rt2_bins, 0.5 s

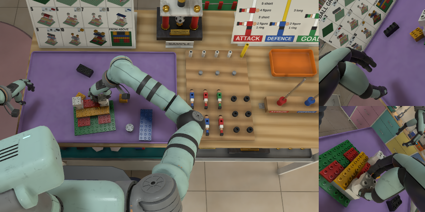R 442 -17 889, -1 1 -100, -17 99 1, 28, tips 13 19 104, 20 59 105, 6 59 106. L 432 250 923, 0 0 -100, -96 29 0, 43, tips 12 -11 104, 20 -67 105, 5 -67 105. Base. Camera 19 -237 1949, 35 0 -94, 1 -100 0

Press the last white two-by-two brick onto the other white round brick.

0 128 128 131 128 128 128 127 128 123 128 128 134 128 128 134 128 128 128 128 128 128 128 116 128 128 128 128 128 128 128 128 128 128 128 128
